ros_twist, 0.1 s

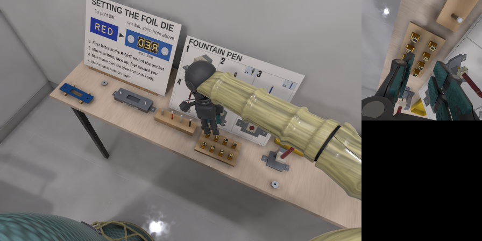R 649 -155 129, 6 -30 -95, 97 22 -1, 36. Base. Camera 244 -206 801, 47 20 -86, 46 -88 5

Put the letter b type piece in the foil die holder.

twist: {linear: {x: 0.054, y: -0.123, z: -0.082}, angular: {x: -0.30, y: -0.03, z: -0.44}}
gripper: {position: 0.036}
cmd_vel: {linear: {x: 0.000, y: 0.000}, angular: {z: 0.00}}
